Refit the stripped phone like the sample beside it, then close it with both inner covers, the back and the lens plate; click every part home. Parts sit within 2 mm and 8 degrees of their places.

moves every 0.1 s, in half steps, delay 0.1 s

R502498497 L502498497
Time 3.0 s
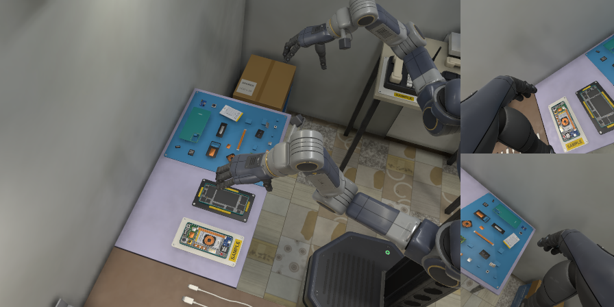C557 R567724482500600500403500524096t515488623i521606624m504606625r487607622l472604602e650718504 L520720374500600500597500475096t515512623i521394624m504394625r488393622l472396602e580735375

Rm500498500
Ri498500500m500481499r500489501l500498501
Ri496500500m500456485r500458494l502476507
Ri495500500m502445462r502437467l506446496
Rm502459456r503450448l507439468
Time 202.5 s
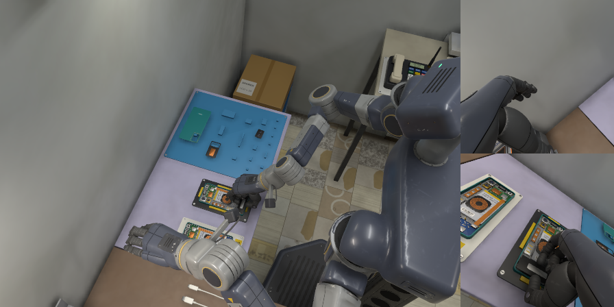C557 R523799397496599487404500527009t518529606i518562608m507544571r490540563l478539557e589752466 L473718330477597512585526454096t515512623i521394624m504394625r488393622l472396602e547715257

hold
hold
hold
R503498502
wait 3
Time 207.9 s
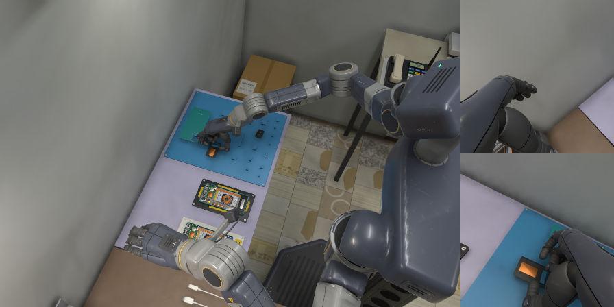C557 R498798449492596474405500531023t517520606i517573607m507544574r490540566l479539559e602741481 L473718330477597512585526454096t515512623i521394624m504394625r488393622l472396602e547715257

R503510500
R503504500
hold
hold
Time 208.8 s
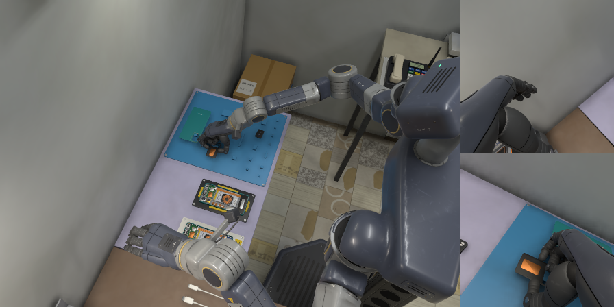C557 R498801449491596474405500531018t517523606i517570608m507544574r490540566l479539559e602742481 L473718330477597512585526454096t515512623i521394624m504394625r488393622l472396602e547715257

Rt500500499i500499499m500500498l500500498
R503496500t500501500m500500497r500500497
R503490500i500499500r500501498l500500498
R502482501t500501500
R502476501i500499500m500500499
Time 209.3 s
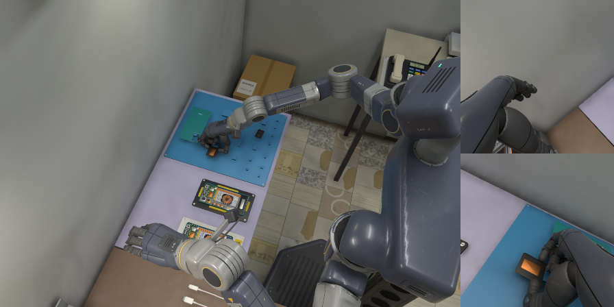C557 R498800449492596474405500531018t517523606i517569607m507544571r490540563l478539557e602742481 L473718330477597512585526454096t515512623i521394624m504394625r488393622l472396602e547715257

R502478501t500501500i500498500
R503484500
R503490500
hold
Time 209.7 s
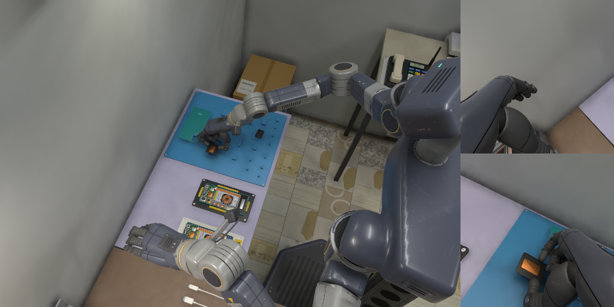C557 R498796449491596474405500531017t517524607i517569608m507544570r490541563l478539557e602740482 L473718330477597512585526454096t515512623i521394624m504394625r488393622l472396602e547715257

hold
hold
R505494496500486500500
R509488492503468500500e496474512
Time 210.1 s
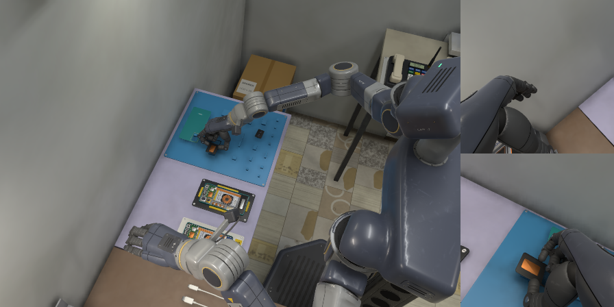C557 R498796449492596474404500529017t517524607i517569608m507544570r490541563l478539557e602740482 L473718330477597512585526454096t515512623i521394624m504394625r488393622l472396602e547715257

R515490486503452500500
R517494480503438500500
R517498478504428501500
R519498474506422502500
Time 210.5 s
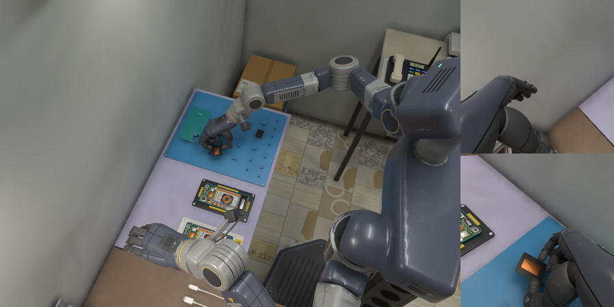C557 R502794446503597475401500490017t517524607i517569608m507544570r490541563l478539557e601736484 L473718330477597512585526454096t515512623i521394624m504394625r488393622l472396602e547715257

R521498471505418504500
R521500471505418504500e454500478
R519506474505426504500e452496477
R517514480504438505500e456500475
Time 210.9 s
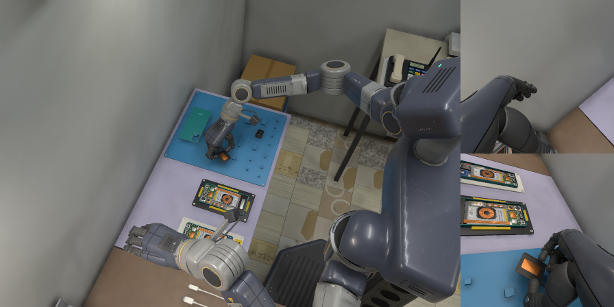C557 R506795440514598485424500435017t517524607i517569608m507544570r490541563l478539557e594737480 L473718330477597512585526454096t515512623i521394624m504394625r488393622l472396602e547715257

R514524485502456504500
R509528492502472501500
R507524498500486500500
R504516501
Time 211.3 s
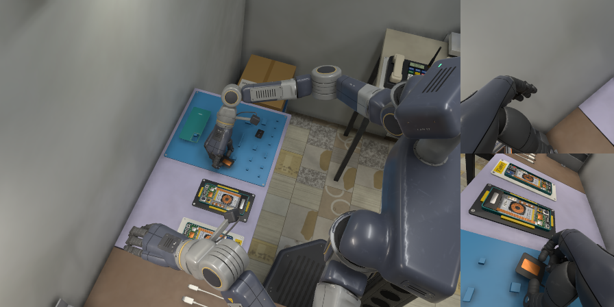C557 R508800437516598490447500415017t517524607i517569608m507544570r490541563l478539557e587738475 L473718330477597512585526454096t515512623i521394624m504394625r488393622l472396602e547715257

R503508500
R503502500
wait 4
R502498501
hold
R502498501
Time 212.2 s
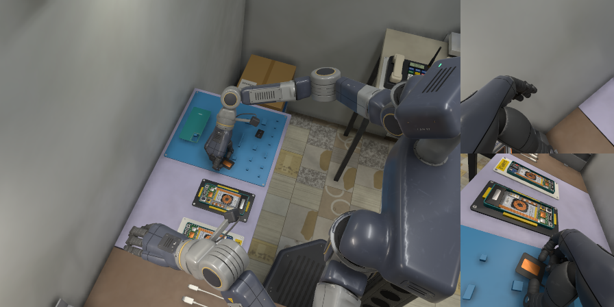C557 R508802437516598490447500415017t517524607i517569608m507544570r490541563l478539557e587739474 L473718330477597512585526454096t515512623i521394624m504394625r488393622l472396602e547715257

hold
hold
R502500501
R502504501
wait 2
Ri500499500
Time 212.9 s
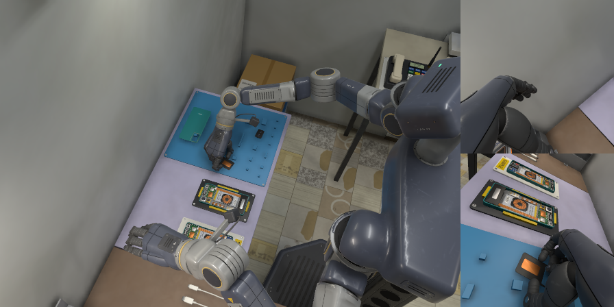C557 R508802438516598490447500415017t517524607i517569608m507544570r490541563l478539557e586739474 L473718330477597512585526454096t515512623i521394624m504394625r488393622l472396602e547715257

Rt500499500i500501500
Rt500497500i500502500
Rt500496500i500504500
hold
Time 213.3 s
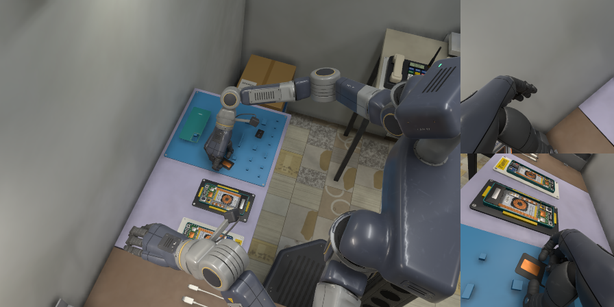C557 R508802438516598490447500415020t517522607i517570608m507544570r490541563l478539557e586739474 L473718330477597512585526454096t515512623i521394624m504394625r488393622l472396602e547715257

hold
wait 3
R504498501
R504490501
R503482500500502500500t499500500i499502500m500500502r500500501l500500501
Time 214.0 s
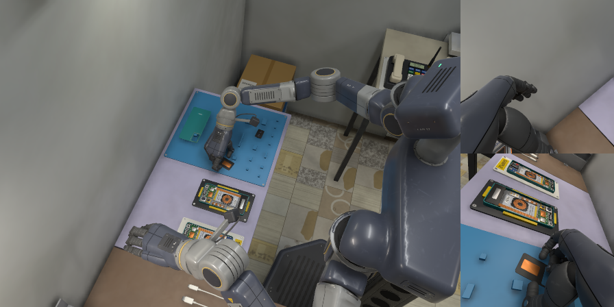C557 R508802438516598490447500415023t517520607i517573608m507544570r490541563l478539557e586739474 L473718330477597512585526454096t515512623i521394624m504394625r488393622l472396602e547715257

R502474501500510500500m500500503r500500502l500500502
R502470501500522500500
R503470502500542500500r500500502l501500502e539492529
R503474502498558499500m499500501e551492533
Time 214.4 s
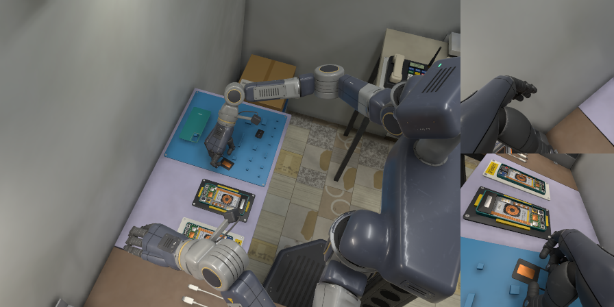C557 R508797438515598489440500420024t516520607i516575608m507544573r490541564l478539558e589738476 L473718330477597512585526454096t515512623i521394624m504394625r488393622l472396602e547715257

R503484502498568499500r500499501e551494528
R504496501498576499500m500500501e548494523
R506500499497578498500e544514511
R504500498496576499500e540548490
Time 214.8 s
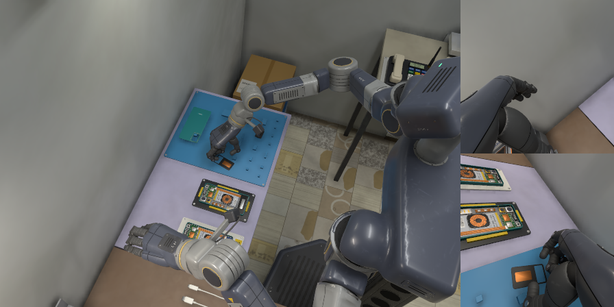C557 R508794438507598482406501466024t516520607i516575608m506544574r490540566l479539559e600736483 L473718330477597512585526454096t515512623i521394624m504394625r488393622l472396602e547715257

R503500500497578500500e529558477
R503498502497580500500
R502498501499580502500
R502500501499584502500
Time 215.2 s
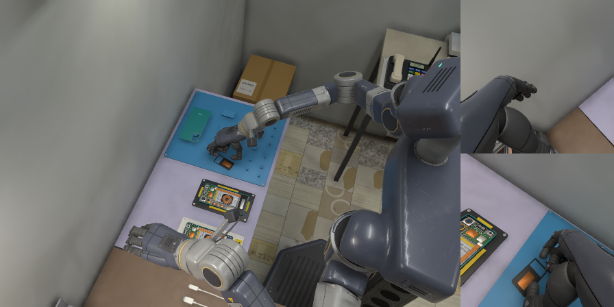C557 R508794437495597478403500524024t516520607i516575608m506544574r490540566l479539559e607747479 L473718330477597512585526454096t515512623i521394624m504394625r488393622l472396602e547715257

R503500500499586502500e467546451
R503500500500586500500
R503500500500586500500e439522445
R504502498499588502500
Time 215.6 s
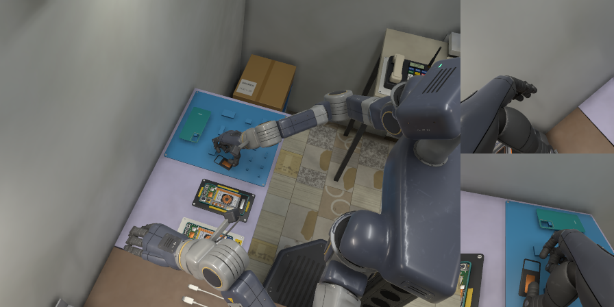C557 R508793437481597484437500578024t516520607i516575608m506544574r490540566l479539559e601757469 L473718330477597512585526454096t515512623i521394624m504394625r488393622l472396602e547715257

R504504498499588502500e427506441
R504504498500586500500
R502500497500582500500
R504500495502576501500
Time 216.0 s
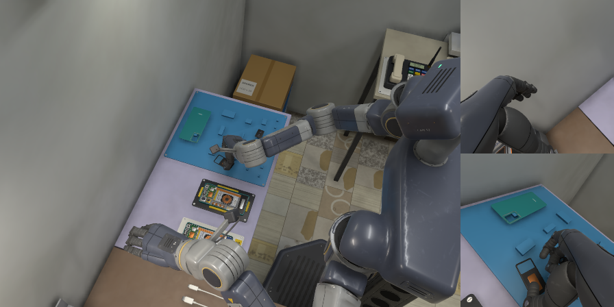C557 R507794437473596499498500600024t516520607i516575608m506544574r490540566l479539559e587759456 L473718330477597512585526454096t515512623i521394624m504394625r488393622l472396602e547715257

R502500497502564501500e449482452
R501500496500544500500e456466482
R503498500500526500500e464458508
R503498502500512500500
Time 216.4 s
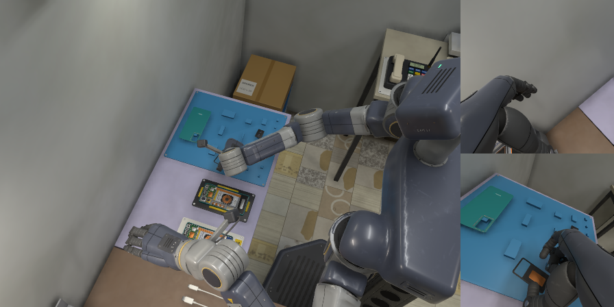C557 R507794437475596511539500592024t516520607i516575608m506544574r490540566l479539559e575755446 L473718330477597512585526454096t515512623i521394624m504394625r488393622l472396602e547715257

hold
hold
hold
R504518505
R505536506
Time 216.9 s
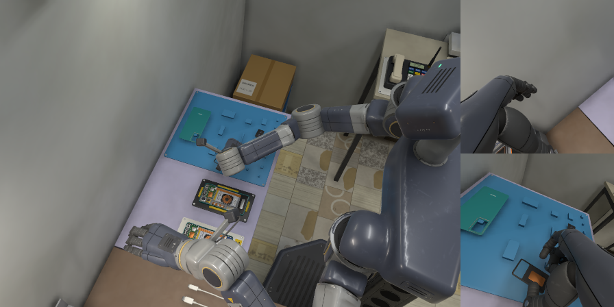C557 R507794437475596512542500591024t516520607i516575608m506544574r490540566l479539559e573752447 L473718330477597512585526454096t515512623i521394624m504394625r488393622l472396602e547715257

R505536506
R503528502e504502501
R503518500
R503510500
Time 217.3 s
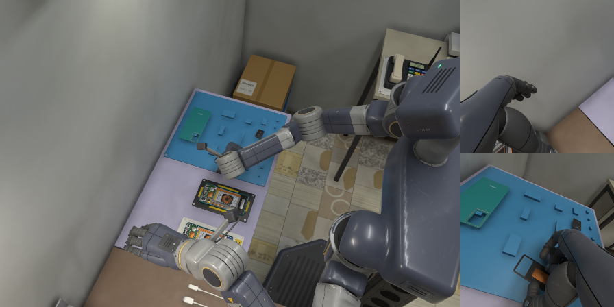C557 R508801438475596512542500591024t516520607i516575608m506544574r490540566l479539559e575754447 L473718330477597512585526454096t515512623i521394624m504394625r488393622l472396602e547715257

hold
Ri500499500
Rt501503500i501496500
Rt501504500i501495500
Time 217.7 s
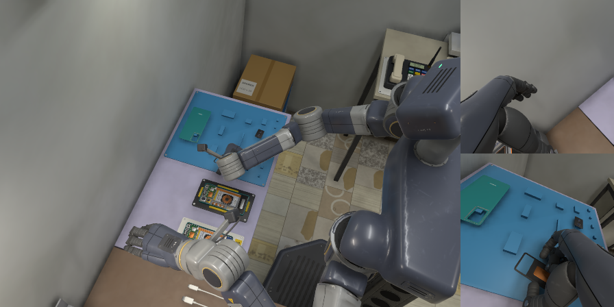C557 R508802438475596512542500591024t516520606i516575608m506544574r490540566l479539559e575754447 L473718330477597512585526454096t515512623i521394624m504394625r488393622l472396602e547715257

Ri501495500
Ri500495500
Ri500495500
Rt500504500i500495500
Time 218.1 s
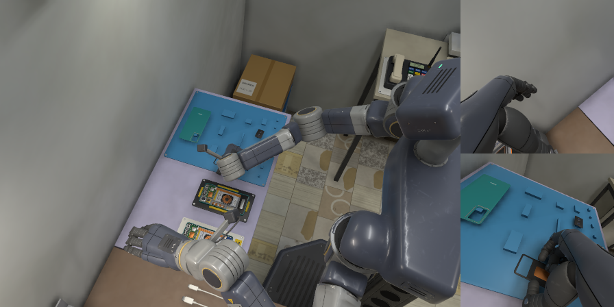C557 R508802437475596511542500591019t517522606i517568608m506544574r490540566l479539559e575754447 L473718330477597512585526454096t515512623i521394624m504394625r488393622l472396602e547715257

Rt499501500i500499500m500500499
Ri500499499m500500498r500501498l500500499
R502502504500500500500m500500497l500500498
R502496504r500500498
R503490502
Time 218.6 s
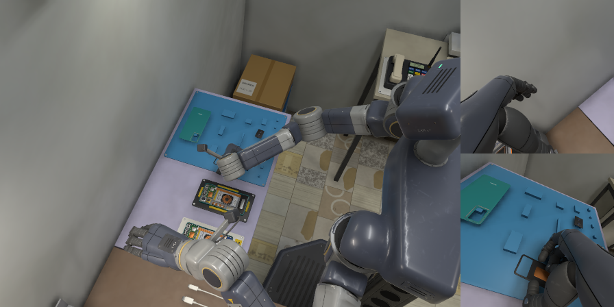C557 R508802438475596511542500591019t517522606i517568608m506544572r490541564l479539559e575754447 L473718330477597512585526454096t515512623i521394624m504394625r488393622l472396602e547715257

R502480501
R503474500t500501499m500500499r500501499l500501499
R503480500
R503488500
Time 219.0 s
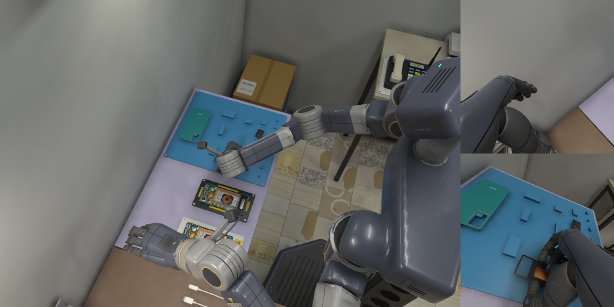C557 R508799438475596511542500591019t516522607i517568608m506544571r490540563l479539557e575754447 L473718330477597512585526454096t515512623i521394624m504394625r488393622l472396602e547715257

hold
hold
hold
R499488492500486500500
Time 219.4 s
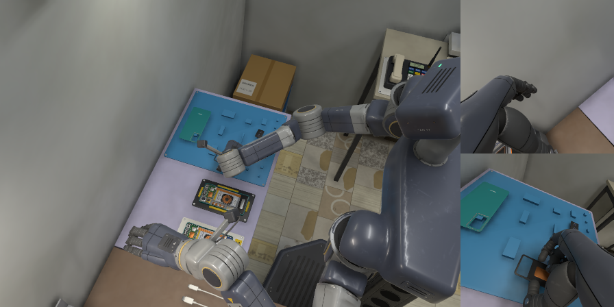C557 R508797438475596511542500591019t516522606i517569608m506544570r490541563l478540557e574753447 L473718330477597512585526454096t515512623i521394624m504394625r488393622l472396602e547715257

R496476482500468500500
R491480471500450500500
R486492462500436500500e515494531
R483498455500426500500e518492536
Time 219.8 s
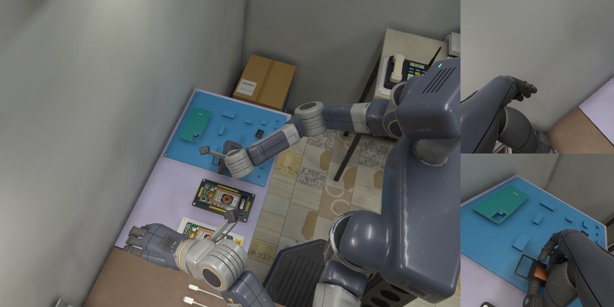C557 R506794432473596504513500599019t516522606i517569608m506544570r490541563l478540557e576753450 L473718330477597512585526454096t515512623i521394624m504394625r488393622l472396602e547715257

R481498451499418502500e521492538
R480498450499416502500e523490539
R480498450500418500500e520488537
R478498449500418500500e517484535
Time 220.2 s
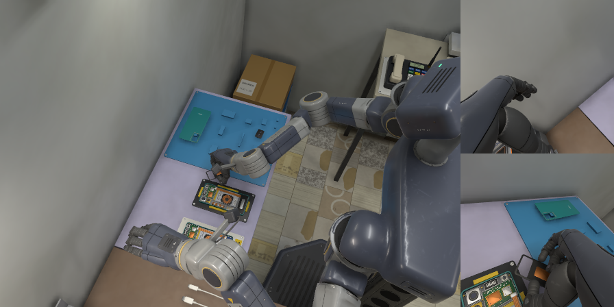C557 R501794421476596487453500588019t516522606i517569608m506544570r490541563l478540557e580751459 L473718330477597512585526454096t515512623i521394624m504394625r488393622l472396602e547715257

R478498449499418502500e512478534
R481498456499426502500e507476528
R485502464497440500500e501480518
R489512474497458500500e498488509
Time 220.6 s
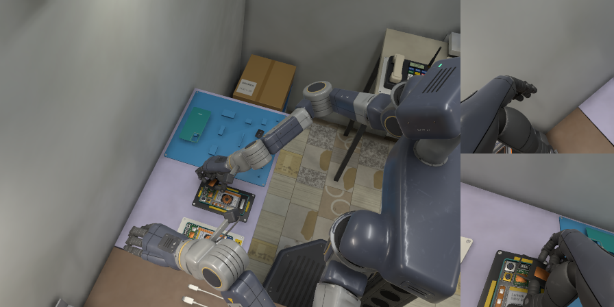C557 R497794410487596477412500547019t516522606i517569608m506544570r490541563l478540557e582746465 L473718330477597512585526454096t515512623i521394624m504394625r488393622l472396602e547715257

R494522485499474502500
R499522494500488500500
R503516500
R502508501
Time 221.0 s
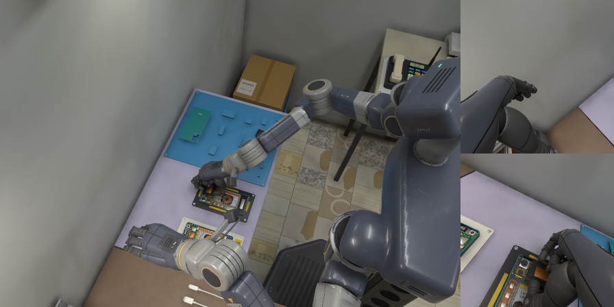C557 R495798406492596474405500532019t516522606i517569608m506544570r490541563l478540557e582745466 L473718330477597512585526454096t515512623i521394624m504394625r488393622l472396602e547715257

R502502501
hold
hold
R503502500
R503504500
